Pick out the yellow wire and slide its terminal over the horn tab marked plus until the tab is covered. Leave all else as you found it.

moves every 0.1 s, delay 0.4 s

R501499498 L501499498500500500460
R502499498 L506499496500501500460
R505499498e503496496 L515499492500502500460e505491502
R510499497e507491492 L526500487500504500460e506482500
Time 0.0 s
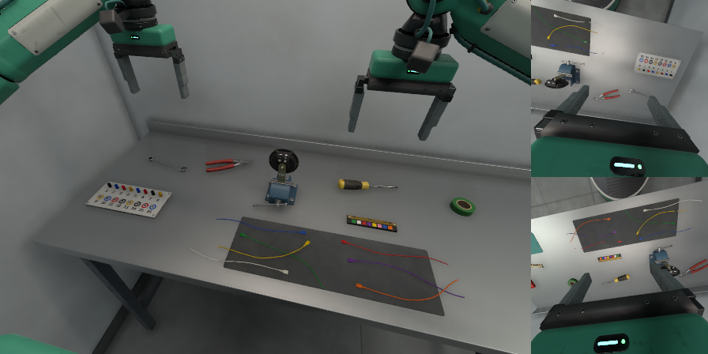C542 R554563345500600500403500524110e622540291 L441560382500600500403500524110e380545325

R515499495e510488488 L534501482501505500500e509476500
R518499494e512487485 L541504478501506500500e512474501
R521499494e513487483 L544508476500507500500e516479504
R521499494e512487483 L544512476500507500500e519490509
R519499495e510487484 L544515476500507500500e520499513
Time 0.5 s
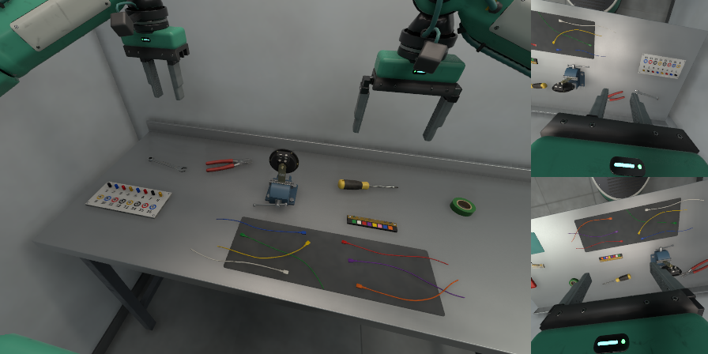C542 R557563344500600500403500524110e624538289 L449561378500600500404500528040e381541324

R514499496e507488487 L543518477500507499500e521503514
R509499496e504492492 L541521477500507499500e522504514
R505499497e502496496 L538525476500507499500e523506514
L537527477500507500500e524507514
L536529478500507500500e525509514
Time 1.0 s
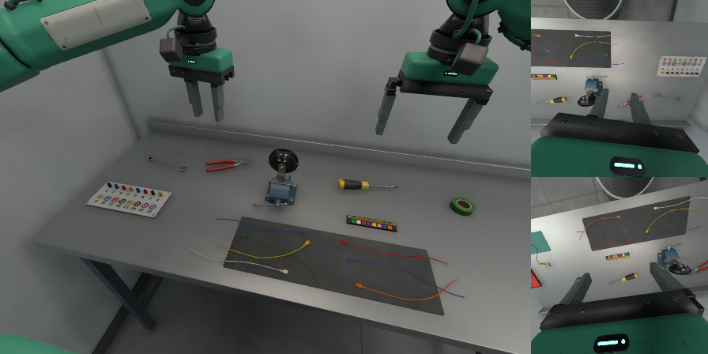C542 R567563342500600500403500524110e630531279 L471568366499600500408499540040e388532327

L535532479499507499500e526511514
L533534480499507499500
L530536481500507500500
L528538482500507500500e525522513
L526540483500507499500e524527512
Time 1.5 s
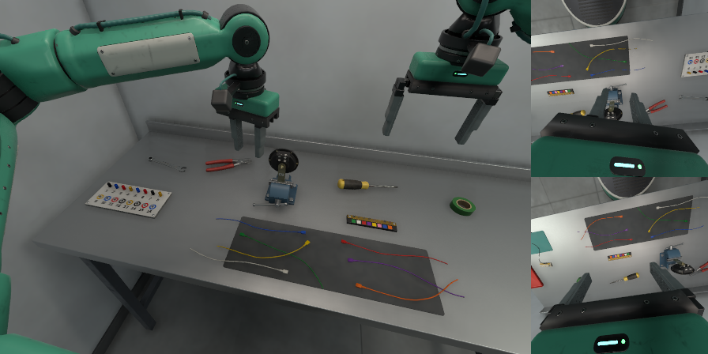C542 R569562341500600500403500524110e631528276 L492582354499600500414499551040e400535334

L524542485500507499500e522525510
L522544487501507499500
L521545488501507499500
L519546490500507500500
L516548493500507500500
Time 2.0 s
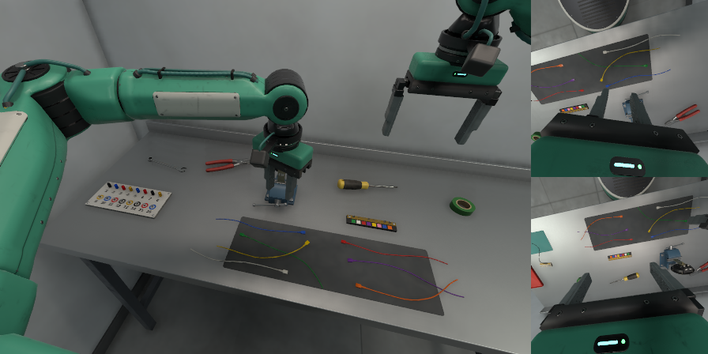C542 R569563341500600500403500524110e631528276 L507603345500600500422500562040e414545341

L514548496500507499500
L512545499500506499500e516523502
Re499501502 L510538502501504500500
L508530503e512518500
L507521504e508518499
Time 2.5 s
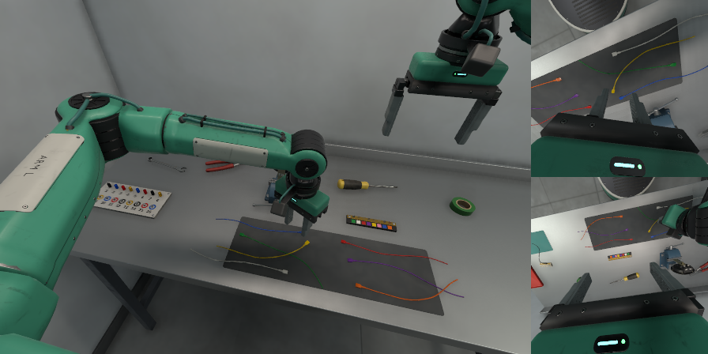C542 R569563341500600500403500524110e631528276 L518629340500600500431500572040e425558344

L504515502500500499500e506514499
L502506502e503504500
L500503501
L500500500500500500500
hold
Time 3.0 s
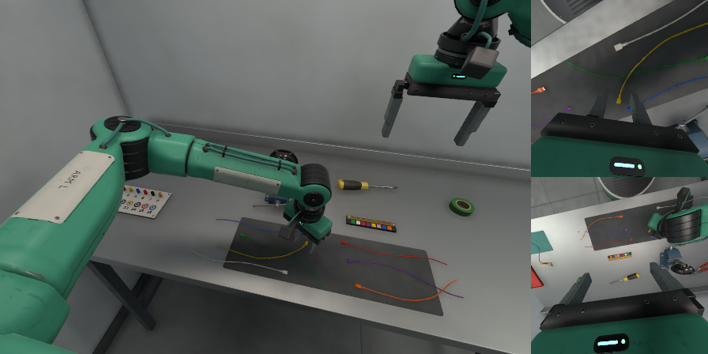C542 R569563341500600500403500524110e631529276 L523647341500600500434500575040e433570345

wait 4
R498499498 L499498499
L498498498
hold
R499498499 L499499499
hold
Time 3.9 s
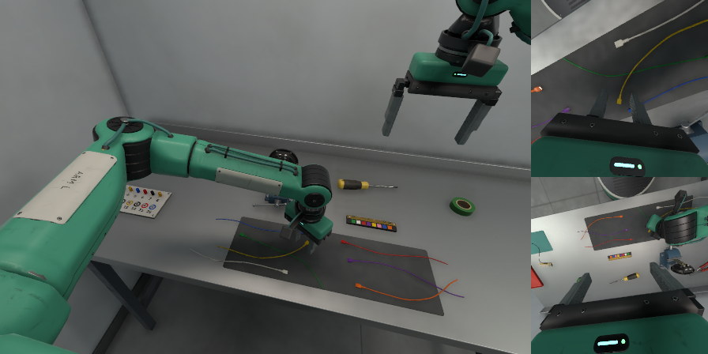C542 R569563341500600500403500524110e631528276 L523648342500600500434500575040e434570345

L499499500500500500477
L500500500
L500502501
L501504502
L501504503
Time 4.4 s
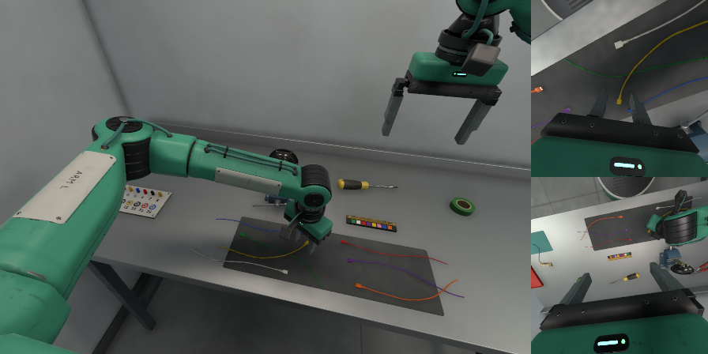C542 R568562341500600500403500524110e631528276 L523648342500600500434500575040e433570345

L501504502
L500505501
L500505500
L500504500
L501504500
